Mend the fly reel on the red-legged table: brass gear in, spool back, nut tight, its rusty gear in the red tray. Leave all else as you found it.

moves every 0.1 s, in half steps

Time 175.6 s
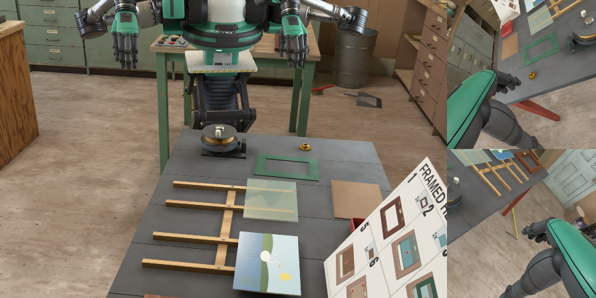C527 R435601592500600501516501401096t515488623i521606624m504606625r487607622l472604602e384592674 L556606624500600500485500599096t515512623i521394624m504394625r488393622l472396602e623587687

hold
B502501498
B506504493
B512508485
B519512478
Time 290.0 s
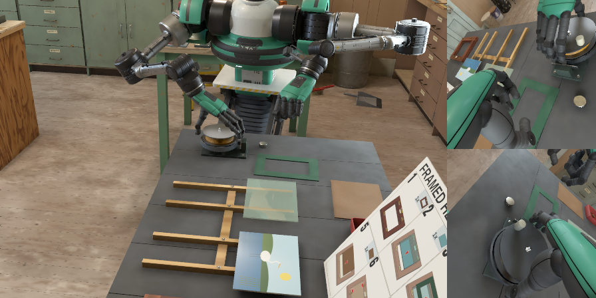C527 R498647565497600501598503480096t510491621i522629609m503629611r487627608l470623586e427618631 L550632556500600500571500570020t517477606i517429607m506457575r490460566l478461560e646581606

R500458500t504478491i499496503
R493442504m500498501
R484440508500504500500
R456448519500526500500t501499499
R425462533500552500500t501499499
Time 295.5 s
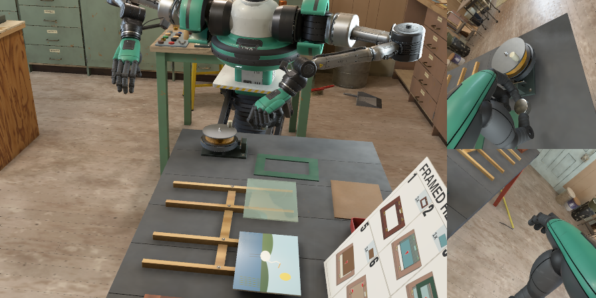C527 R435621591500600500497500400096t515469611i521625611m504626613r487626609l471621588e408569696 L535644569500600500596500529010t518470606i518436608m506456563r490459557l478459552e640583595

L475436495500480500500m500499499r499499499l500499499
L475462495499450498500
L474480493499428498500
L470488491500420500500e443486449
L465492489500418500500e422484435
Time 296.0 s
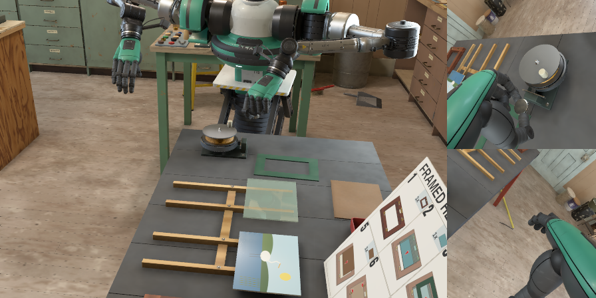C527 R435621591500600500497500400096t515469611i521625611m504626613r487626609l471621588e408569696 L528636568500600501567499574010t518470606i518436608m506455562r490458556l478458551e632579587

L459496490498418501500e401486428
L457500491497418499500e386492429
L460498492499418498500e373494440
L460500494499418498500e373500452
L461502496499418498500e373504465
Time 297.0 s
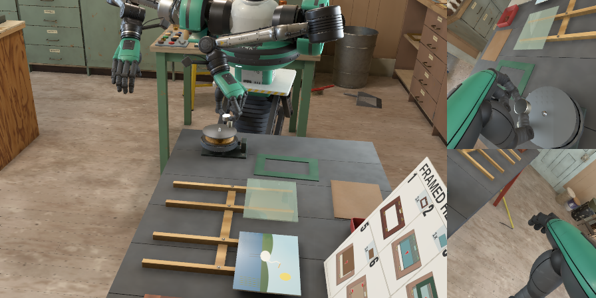C527 R435621591500600500497500400096t515469611i521625611m504626613r487626609l471621588e408569696 L506636564500600500429500571010t518470606i518436608m506455562r490458556l478458551e571566571

L472506494500434500500e429484520
L482516496500454500500t499496499i502508496r500499499e450502513
L487528498500478500500e473514505
L493526499e489512501
L498516501
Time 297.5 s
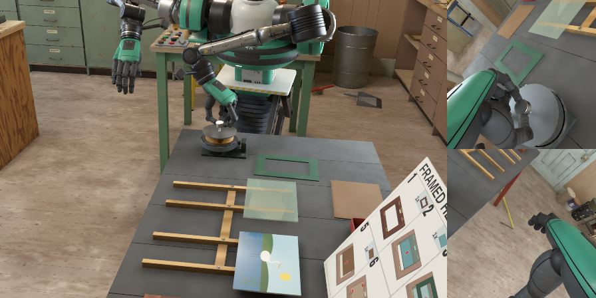C527 R435621591500600500497500400096t515469611i521625611m504626613r487626609l471621588e408569696 L502641563500600500412500548011t517471607i518436608m506455562r490457556l478458551e559567573

hold
hold
hold
L500502500
L501504502
L502506504
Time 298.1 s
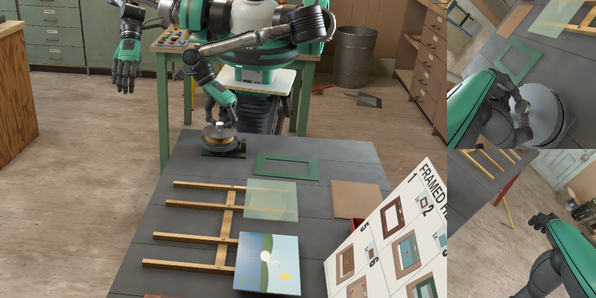C527 R435621591500600500497500400096t515469611i521625611m504626613r487626609l471621588e408569696 L502642563500600500412500548011t517471607i518436608m506455562r490457556l478458551e559567573

L501508502
L501510502
L501510502
L500510500
L500508500
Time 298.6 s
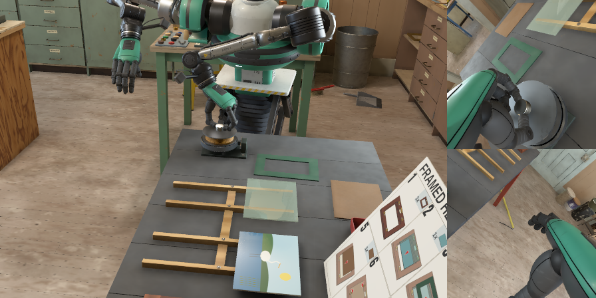C527 R435621591500600500497500400096t515469611i521625611m504626613r487626609l471621588e408569696 L502644563500600500412500548011t517471607i518436608m506455562r490457556l478458551e559568573

L500498500
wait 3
Lt501495498
hold
L500500500500504500500t502494497i501508496
L502500499500516500500t501493497i501509496
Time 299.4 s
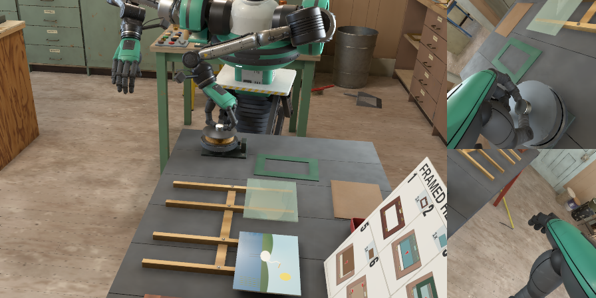C527 R435621591500600500497500400096t515469611i521625611m504626613r487626609l471621588e408569696 L502644563500600500413500549011t517471607i518436608m506455562r490457556l478458551e559568573

L504500498500534500500
L503500496500554500500
L504502495500570500500
L503502494501588502500e558468494
L502502492503602501500
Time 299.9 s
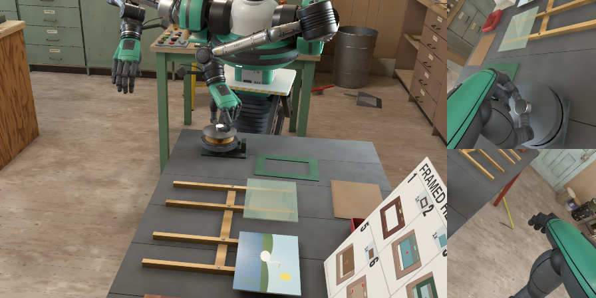C527 R435621591500600500497500400096t515469611i521625611m504626613r487626609l471621588e408569696 L503644563499600500451500587011t518471606i518437608m506455562r490457556l478458551e568563572

L502502492500608500500e582474497
L502502492500608500500
L501502493501608502500e599490504
L499502494503608501500
L497504495503606501500e581498512
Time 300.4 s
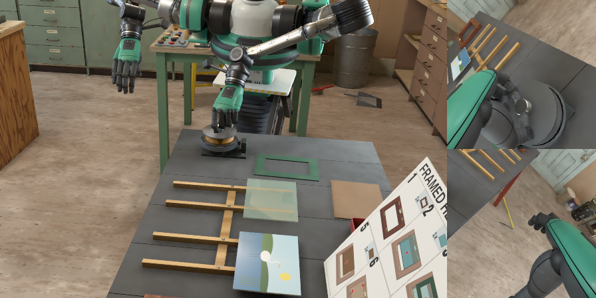C527 R435621591500600500497500400096t515469611i521625611m504626613r487626609l471621588e408569696 L503644561501600501548499588011t518471606i518437608m506455562r490457556l478458551e592559572

L498504496501602502500
L497502499501584502500e530480514
L498502501501564502500
L498502501503556501500
L498502501503554501500e507514496
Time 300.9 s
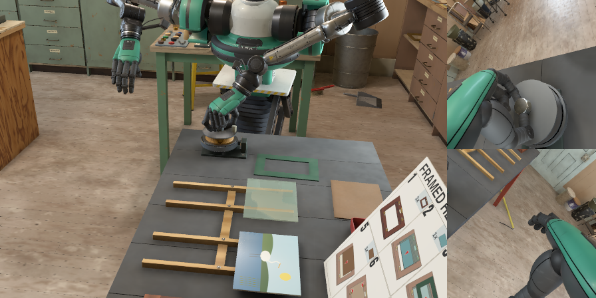C527 R435621591500600500497500400096t515469611i521625611m504626613r487626609l471621588e408569696 L502644560501600500594499533010t518470606i518437607m506455562r490457556l478458551e599556575

L496500502501556502500e525562482
L496500502501558502500e528596481
L498500501501560502500e518600483
L496500502500570500500e497602486
L496500502500590500500
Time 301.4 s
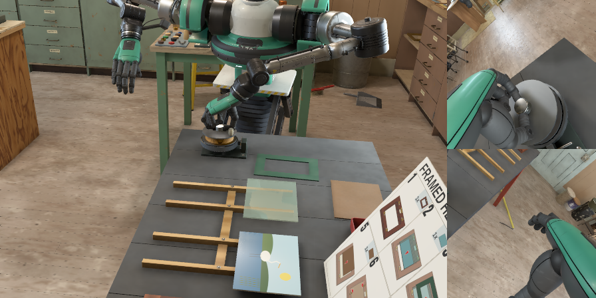C527 R435621591500600500497500400096t515469611i521625611m504626613r487626609l471621588e408569696 L501644560501600500598499478010t518470606i518437608m506455562r490457556l478458551e603577571

L497500504500604500500
L497500504501610502500
L497498504501610502500
L500498504500608500500e398508495
L500498504500600500500
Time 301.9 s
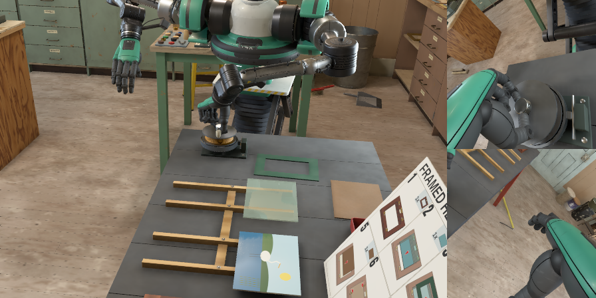C527 R435621591500600500497500400096t515469611i521625611m504626613r487626609l471621588e408569696 L500644561500600500536500407010t518470606i518437608m506455562r490457556l478458551e581587568

L502498504499584498500e417486505
L503498501499560498500
L502496499499530498500
L504498498
hold
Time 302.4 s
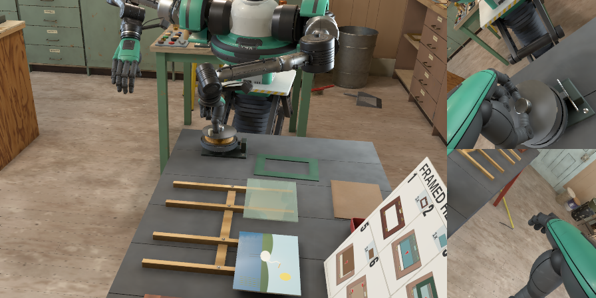C527 R435621591500600500497500400096t515469611i521625611m504626613r487626609l471621588e408569696 L500644562501600500491500400010t518470606i518436608m506455562r490457556l478458551e568586569

hold
L504500498500492500500t500497499i501505498
L504500498500486500500t500499500i500501500
L505500497500476500500t500501500i500499500
L503500496498460501500t501502500i500499500e540496495
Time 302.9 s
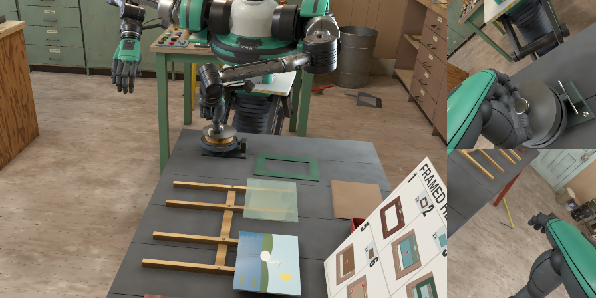C527 R435621591500600500497500400096t515469611i521625611m504626613r487626609l471621588e408568696 L500644562501600500500500400011t517471607i517435609m506455562r490457556l478458551e571586569

L503502496498428501500t501503500i500498500
L503500496498400501500t500503500e599494495
L504500495501386502500i500497499
L504498498501382502500e608478511
L504498498499386503500t500501500m500500501r500500501
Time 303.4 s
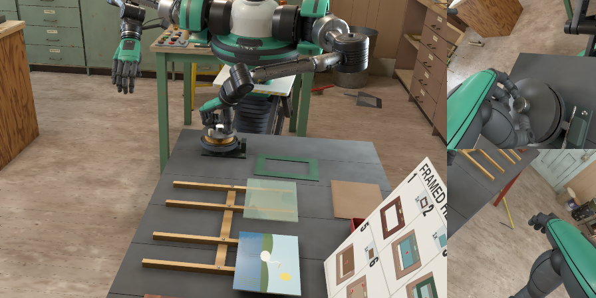C527 R435621591500600500497500400096t515469611i521625611m504626613r487626609l471621588e408569696 L501645560502600500576498435017t517474607i517431608m506455562r490457556l478458551e594584569

L503496501499394503500m500501505r500501502l500501501e573446518
L502498504502408504500i500501500m500501506r500502506l501503503
L501496502502422504500m500500506r500501504l501502506e521436514
L501498502499430503500m500500506r500501507l500501504
L504498503498432501500m500501505l500500502e500458509
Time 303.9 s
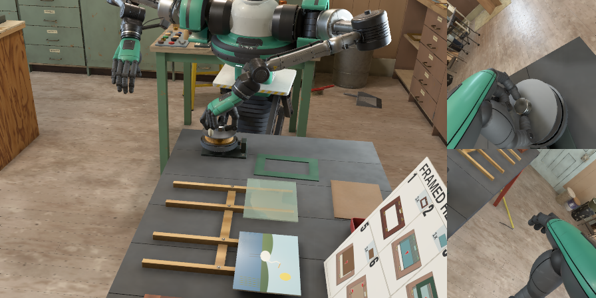C527 R435621591500600500497500400096t515469611i521625611m504626613r487626609l471621588e408568696 L502644560501600500599499510017t517475607i517432608m506456570r490459562l478460556e604568573

L505500504500432500500l500500502e499490503
L503498501500428500500r500500502
L500498500498424501500m500500501r500500501
L500496500498408501500l501500501
L501498502499392498500e430506483
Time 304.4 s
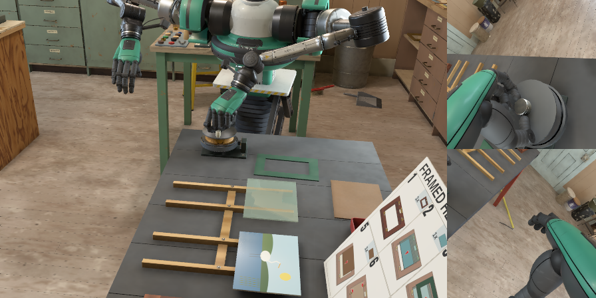C527 R435621591500600500497500400096t515469611i521625611m504626613r487626609l471621588e408569696 L503644561500600501569499572016t517475607i517432608m506457574r490460566l478460558e601568572

L500498504499386498500l500500501
L498498505499384498500e396506487
L500500504499384498500
L500500504499384498500e398520500
L498500505501384497500
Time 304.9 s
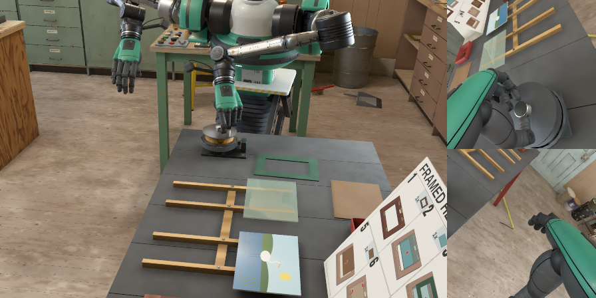C527 R435621591500600500497500400096t515469611i521625611m504626613r487626609l471621588e408568696 L503644562498600500470500596016t517475607i517432608m506456574r490460566l478460559e576571569

L498500505501386497500e413532510
L498500505503404496500t500499499e431506514
L498500505501428497500e448482516
L500500504502458499500e468480512
hold
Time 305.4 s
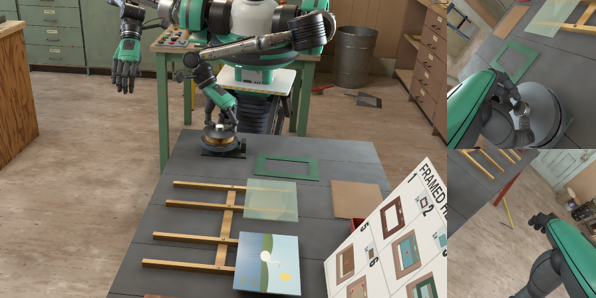C527 R435621591500600500497500400096t515469611i521625611m504626613r487626609l471621588e408568696 L502644563499600499413500549016t517474606i517432608m506456574r490460566l478460559e560572572

hold
hold
L500500500500504500500t500498500i500503500l501501501
L500500500500506500500t500495500i500505500
L500500500500508500500i500505500
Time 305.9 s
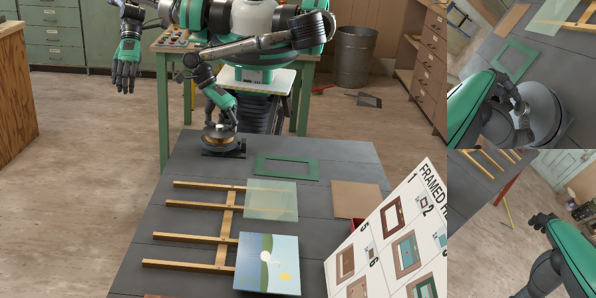C527 R435621591500600500497500400096t515469611i521625611m504626613r487626609l471621588e408568696 L502644563500600500413500550013t517473606i517434608m506456574r490460566l479461560e560571572

L503500501500510500500t500501500i501505500
L503500501500518500500t500500499i500502499
L502500499500530500500t500496498i501504497m500500498r500500498l500499498
L501500497501564502500t500491497i501506496m500500497r500500497l501500497
L503500496501596502500i501507497m500500497r500500497l501500497e555468493
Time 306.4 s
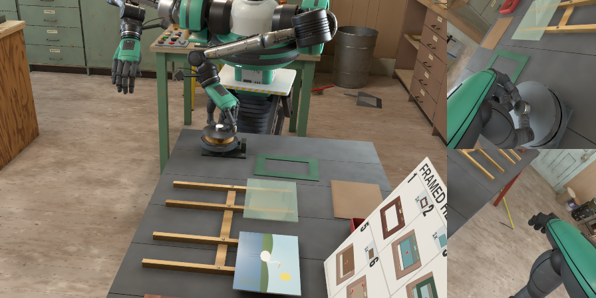C527 R435621591500600500497500400096t515469611i521625611m504626613r487626609l471621588e408568696 L502644563499600500431499573011t517472606i518437607m506456572r490460564l479461558e564569571

L504498495500612500500t500492497i501508497m500500497r500500497l501500497
L503500494500616500500t501492497m500500497r500500497e587468497
L502500495501616502500m500500497r500500497l500500498
L502500495501616502500t500492497m500500497r500500497l500500498e607488505
L502502495501616502500
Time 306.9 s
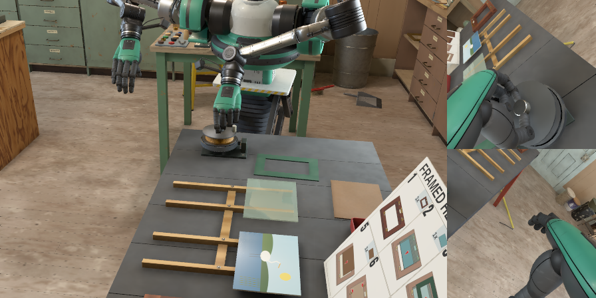C527 R435621591500600500497500400096t515469611i521625611m504626613r487626609l471621588e408568696 L502644562500600501530499595010t519471606i518436608m506456567r490460560l479461554e588562571

L499502494501612502500m500500497r500499497l500499498e587496515
L498502496501594502500
L499500498501576502500e525478514
L499502498503566501500m500499498r500499499l500499499
L499502498503564501500
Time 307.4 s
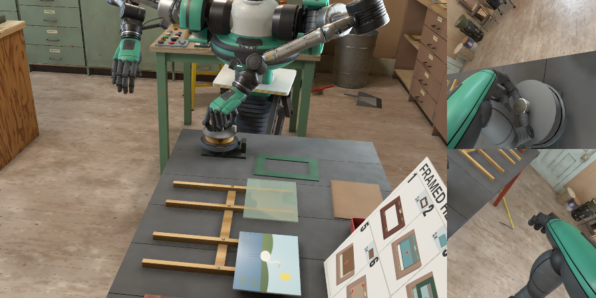C527 R435621591500600500497500400096t515469611i521625611m504626613r487626609l471621588e408568696 L502644561501600500591499542010t518470606i518436608m506456564r490459557l479460552e600558574

L497500499501562502500e517534493
L497500499501560502500i502509496r499499499l500499499e524578485
L497500499501558502500e521598484
L496500500500568500500e506606486
L496500500500586500500e479600486
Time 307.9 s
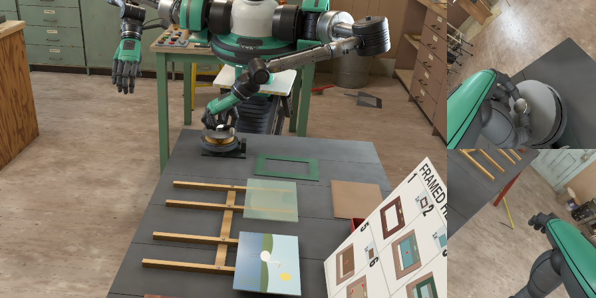C527 R436621591500600500497500400096t515469611i521625611m504626613r487626609l471621588e408569696 L501644560501600500599499486010t518470606i518436608m506455563r490458556l478458551e604577571

L497500499500600500500
L496500502501610502500
L496500502500614500500e399522485
L499500503502616499500
L499500503500612500500e389496500
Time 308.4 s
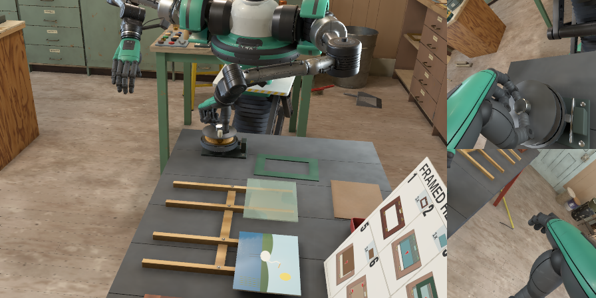C527 R435621591500600500497500400096t515469611i521625611m504626613r487626609l471621588e408569696 L500644561500600500542500409010t518470606i518436608m506455563r490458556l478458551e583588568

L499500503500592500500t499494497r500499500
L501498502499566498500e436486507
L502498499499534498500
L502498499499512498500t500496498i501508496
Lt500498499i501506498
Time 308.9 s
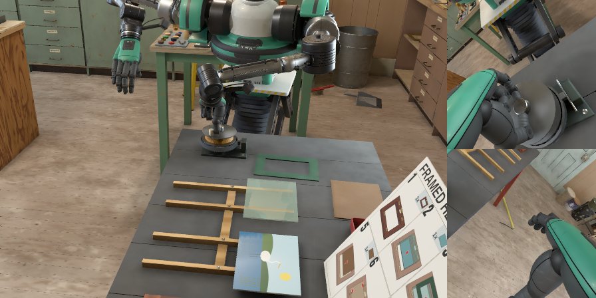C527 R435621591500600500497500400096t515469611i521625611m504626613r487626609l471621588e408569696 L500644562500600500491500400010t517470606i518436608m506455563r490457556l478458551e569586569

Lt500497499i501507497
L502500499498496501500t500498499i501505498
L501500497500492500500t500499499i500501499
L501500497500486500500t500501500i500499500
L500500500500474500500t500502500i500499500
